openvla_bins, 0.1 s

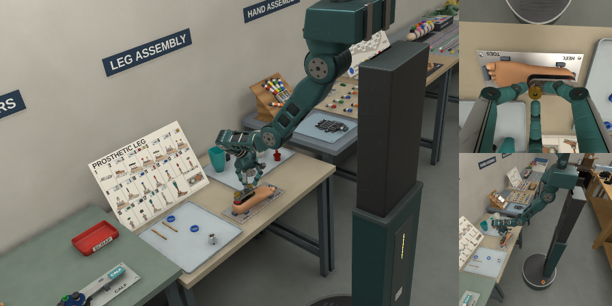R 81 130 1788, 13 86 49, -95 25 -18, 32, tips 0 -24 153, 21 12 152, -21 12 152. Base. Camera 1119, -14 -86 -50

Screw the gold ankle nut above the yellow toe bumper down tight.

128 129 128 122 90 107 32 128 132 128 124 126 128 132 126 128 128 128 128
